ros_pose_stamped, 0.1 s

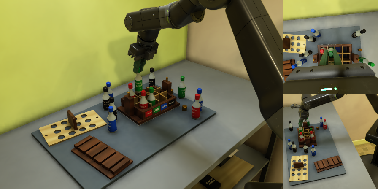R 501 -567 187, 25 -23 -94, -67 -74 0, 16. Base. Camera 396 431 621, 8 -87 -48, -100 -8 -2
pose: {position: {x: 0.5013, y: -0.5669, z: 0.1870}, orientation: {x: 0.919, y: -0.354, z: 0.160, w: 0.063}}
gripper: {position: 0.0162}
base: {forward: 0.0000, left: 0.0000, turn_left: 0.000}

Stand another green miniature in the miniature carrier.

pose: {position: {x: 0.5012, y: -0.5673, z: 0.1817}, orientation: {x: 0.919, y: -0.354, z: 0.161, w: 0.063}}
gripper: {position: 0.0093}
base: {forward: 0.0000, left: 0.0002, turn_left: 0.000}
